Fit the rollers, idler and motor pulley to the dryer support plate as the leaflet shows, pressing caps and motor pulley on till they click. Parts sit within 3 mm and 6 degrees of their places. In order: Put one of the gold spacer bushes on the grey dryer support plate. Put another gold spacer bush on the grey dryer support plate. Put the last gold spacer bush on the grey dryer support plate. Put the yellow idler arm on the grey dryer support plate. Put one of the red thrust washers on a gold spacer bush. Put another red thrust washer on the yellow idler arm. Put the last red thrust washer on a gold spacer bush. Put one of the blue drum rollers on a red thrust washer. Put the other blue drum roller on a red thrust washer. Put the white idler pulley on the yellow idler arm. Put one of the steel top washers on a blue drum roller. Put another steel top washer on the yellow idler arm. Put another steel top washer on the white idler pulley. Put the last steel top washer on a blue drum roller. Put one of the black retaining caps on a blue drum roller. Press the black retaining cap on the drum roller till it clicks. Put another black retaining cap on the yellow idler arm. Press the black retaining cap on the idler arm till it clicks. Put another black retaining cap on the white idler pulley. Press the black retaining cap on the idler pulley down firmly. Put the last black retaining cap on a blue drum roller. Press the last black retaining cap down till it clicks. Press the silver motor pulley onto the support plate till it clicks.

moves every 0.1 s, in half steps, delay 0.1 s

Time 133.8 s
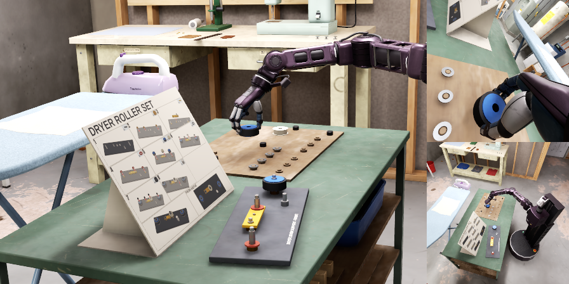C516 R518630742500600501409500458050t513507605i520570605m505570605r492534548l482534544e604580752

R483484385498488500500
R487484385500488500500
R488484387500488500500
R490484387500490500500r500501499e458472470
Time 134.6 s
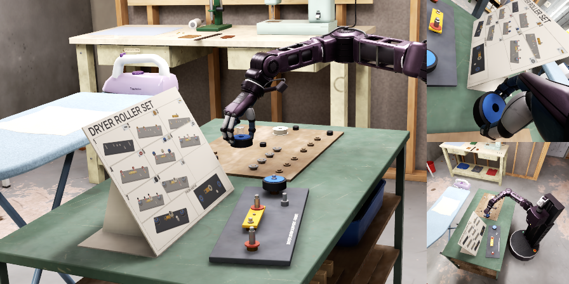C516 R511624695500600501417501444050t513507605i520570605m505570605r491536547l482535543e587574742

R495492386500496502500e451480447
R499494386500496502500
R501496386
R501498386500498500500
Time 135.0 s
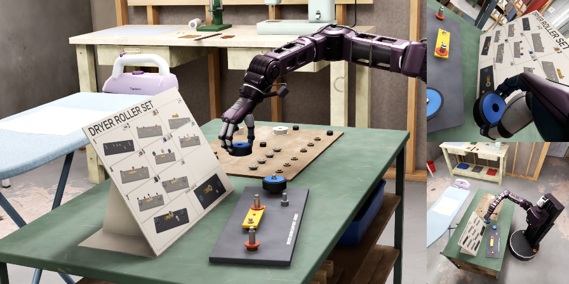C516 R509623671500600500419500441050t513507605i520570605m505570605r491536547l482535543e576570731

R501498384
R503500384e459488420
R503498384e463490416
R502496386500502502500e467490410
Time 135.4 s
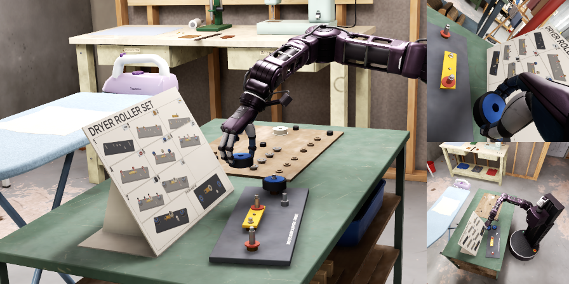C516 R509623647501600500420501440050t513507605i520570605m505570605r491536547l482535543e566568715

R504498386500504500500e471494404
R504498386500506502500e478498403
R507498384498506502500e484500399
R508500386498506502500
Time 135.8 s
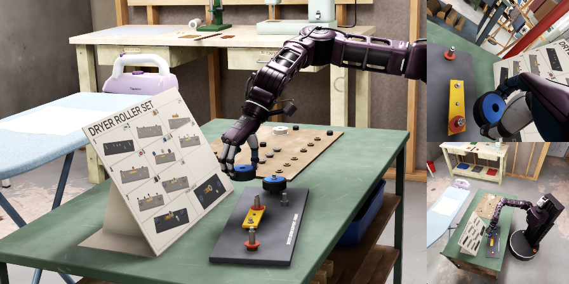C516 R509623623500600501418501443050t513507605i520570605m505570605r491536547l482535543e560567695

R508500386500508500500
R506498386500508500500
R508498386500508502500
R510504396500510502500
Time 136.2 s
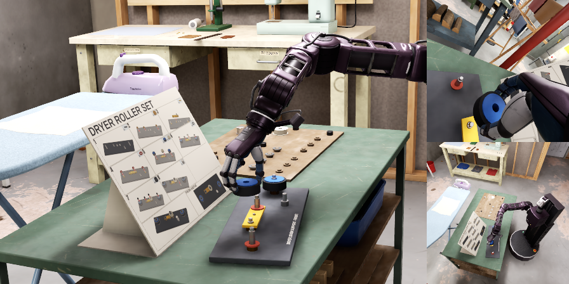C516 R510623599501600500415501447050t513507605i520570605m505570605r491536547l482535543e559568672

R507506412500510502500
R506512436
R504516460498504502500e515530453
R501514482e507526480
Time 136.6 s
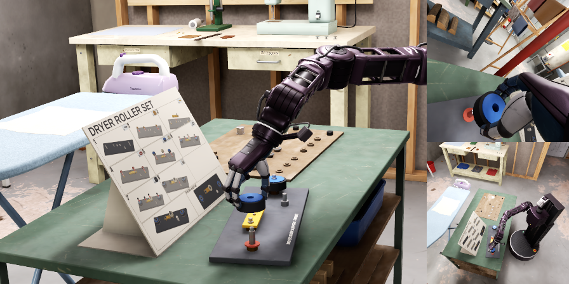C516 R512625581501600501412501452050t513507605i520570605m505570605r491536547l482535543e564573651

R500508496e500518494
R502502500500500502500e498508500
hold
hold
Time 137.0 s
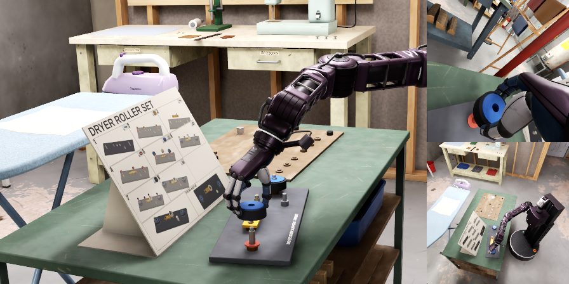C516 R512627578500600500412500453050t513507605i520570605m505570605r491536547l482535543e565577649

hold
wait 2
R502498504
hold
hold
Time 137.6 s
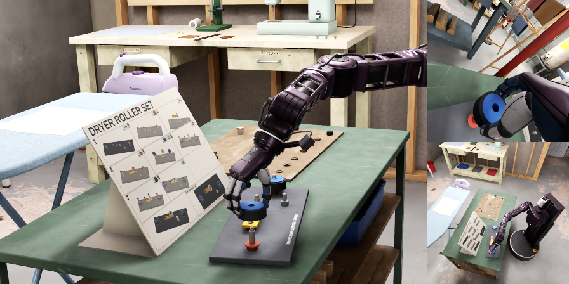C516 R512627579500600500412500453050t513507605i520570605m505570605r491536547l482535543e565577649

hold
R502512502
R502526504e496526506
R500526504
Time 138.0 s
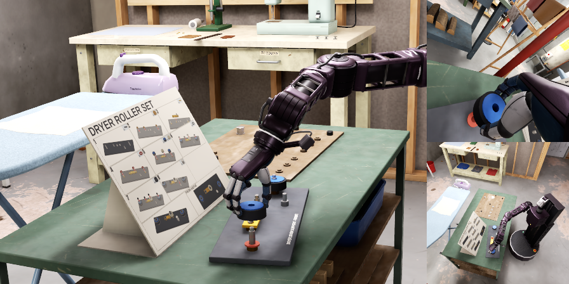C516 R512628579500600500412500453050t513507605i520570605m505570605r491536547l482535543e565578650

R502518502e500526502
R502512500e500520500
R502514500e500518496
R502514498
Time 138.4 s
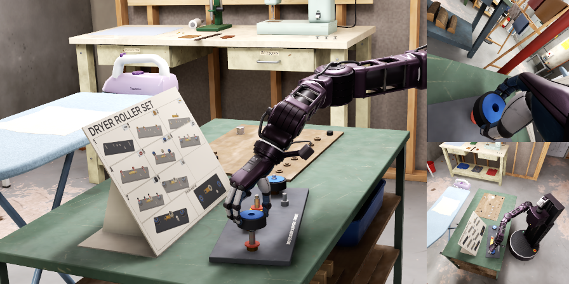C516 R512632580500600500412500453050t513507605i520570605m505570605r491536547l482535543e564583651

R504514498
R502518500
R502522500
R502524500
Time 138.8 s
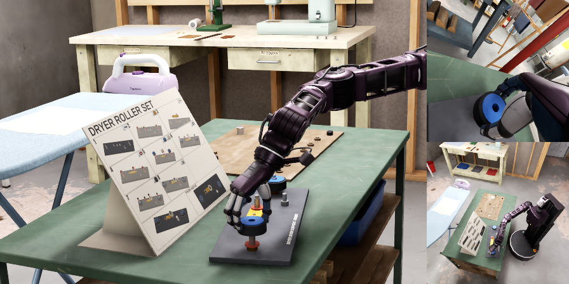C516 R512636580500600500412500453050t513507605i520570605m505570605r491536547l482535543e565586650

R502522500
R502518500
R502512500
hold
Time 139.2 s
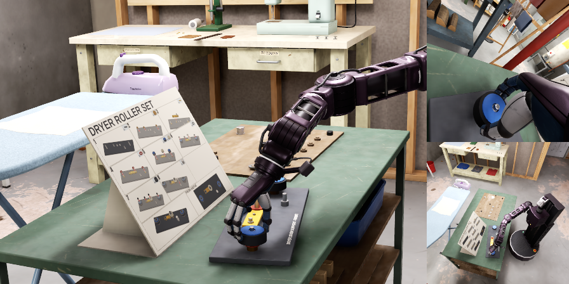C516 R512641580500600500412500453050t513507605i520570605m505570605r491536547l482535543e565588650

hold
hold
Rt500509499i500496500m500495499
Rt501500500i500499500m500499500
Rt500498500i500502500m500502500
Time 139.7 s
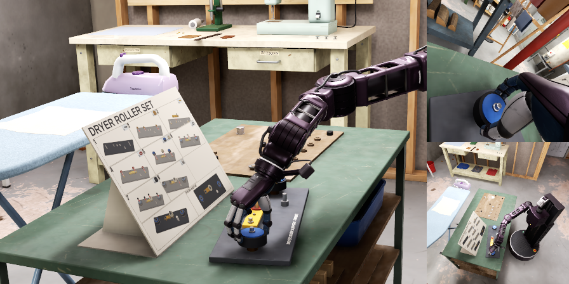C516 R512642580500600500412500453051t513506605i520570605m505570605r491536547l482535543e565589650

Rt500496500i500504500m500504500
Rt500494500i500508500m500509500r500500501l500500501
Rt500494500r500498505l501498503
Rt500497500m500505500r500499504l500499503
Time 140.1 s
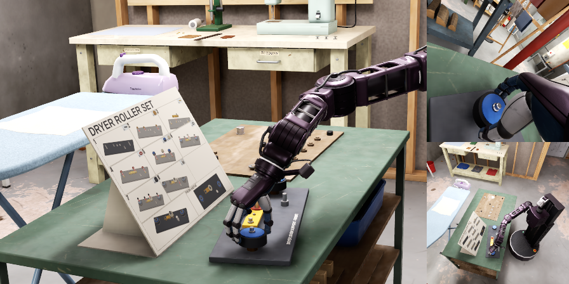C516 R512642580500600500412500453062t513501605i520576605m505576605r492536547l482535543e565589650

Rr500498504l500498505
R502488500t500501500r500500504l500499504
R502470504
R497450518500506500500r500501503
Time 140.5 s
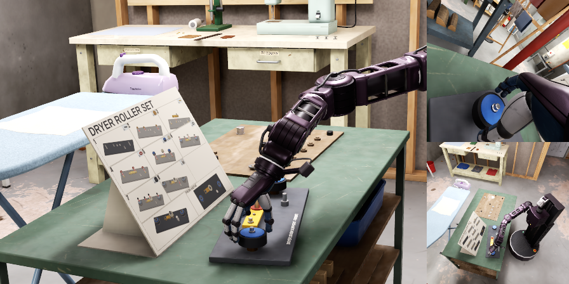C516 R512640580500600500412500453067t513500605i520579605m505579605r492534553l482533548e565588650

R494436538500512500500r500500502l501500501
R488434563500518500500
R483444587500524500500l500500501
R480456601500528498500e481462585
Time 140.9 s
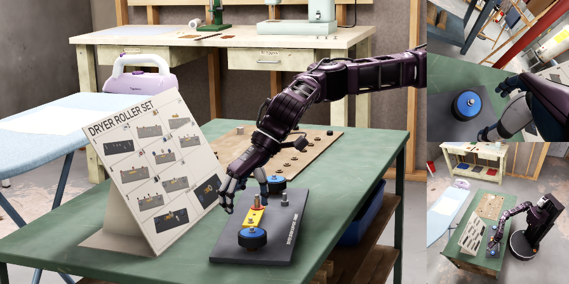C516 R509628590499600500407499462066t513500605i520579605m505579605r492534555l482533550e562582658

R480462609502530498500
R482466609502530498500
R482466609500530500500e497458580
R484468609500530500500e506442576
